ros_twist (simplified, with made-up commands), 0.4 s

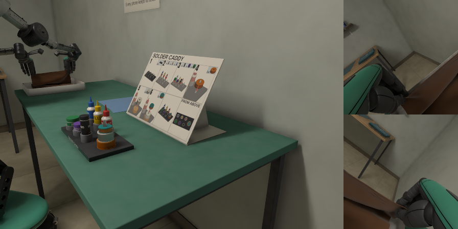R 650 -110 101, 19 26 -94, 60 73 33, 0, tips 15 44 124, 21 52 126, 2 47 125, -13 47 122, -27 49 110. L 501 26 106, 31 10 -95, -74 -59 -30, 0, tips 11 -45 123, 21 -50 126, 4 -51 127, -12 -47 122, -28 -49 109. Base. Camera -794 -1180 334, 93 22 -30, 24 -97 0

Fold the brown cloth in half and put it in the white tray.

right_twist: {linear: {x: -0.037, y: -0.037, z: -0.036}, angular: {x: 0.06, y: -0.05, z: 0.02}}
right_gripper: {position: 0.000}
right_thumb: {thumb_x: 0.000, thumb_y: 0.000, thumb_z: 0.000}
right_index: {index_x: 0.000, index_y: 0.000, index_z: 0.000}
right_middle: {middle_x: 0.000, middle_y: 0.000, middle_z: 0.000}
right_ring: {ring_x: 0.000, ring_y: 0.000, ring_z: 0.000}
right_little: {little_x: 0.000, little_y: 0.000, little_z: 0.000}
left_twist: {linear: {x: -0.037, y: -0.040, z: -0.042}, angular: {x: 0.05, y: -0.06, z: 0.02}}
left_gripper: {position: 0.000}
left_thumb: {thumb_x: 0.000, thumb_y: 0.000, thumb_z: 0.000}
left_index: {index_x: 0.000, index_y: 0.000, index_z: 0.000}
left_middle: {middle_x: 0.000, middle_y: 0.000, middle_z: 0.000}
left_ring: {ring_x: 0.000, ring_y: 0.000, ring_z: 0.000}
left_little: {little_x: 0.000, little_y: 0.000, little_z: 0.000}
cmd_vel: {linear: {x: 0.000, y: 0.000}, angular: {z: 0.000}}
